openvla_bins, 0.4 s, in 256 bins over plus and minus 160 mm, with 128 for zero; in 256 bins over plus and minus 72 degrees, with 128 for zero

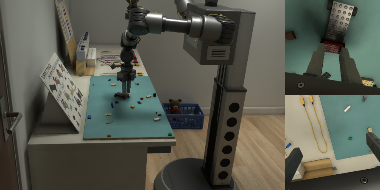R -69 -408 1983, -4 93 36, 12 37 -92, 110. L -91 -19 1723, -4 93 36, 61 -27 75, 25. Base. Camera 668, 4 -93 -36

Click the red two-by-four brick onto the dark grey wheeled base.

128 128 128 128 128 128 255 128 129 128 128 128 128 38 128 128 128
